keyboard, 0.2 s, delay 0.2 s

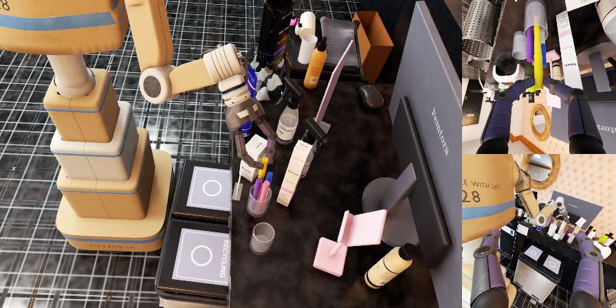R -576 510 573, 94 7 33, 33 -24 -91, 126, tips 0 -74 146, 0 74 147. L 112 668 467, 43 69 -58, 80 0 60, 9, tips 0 13 145, 0 -12 146. Camera 1760, 4 81 59, 100 -6 0

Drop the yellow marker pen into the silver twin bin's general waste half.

L> a14 r23 s1 j1 x9
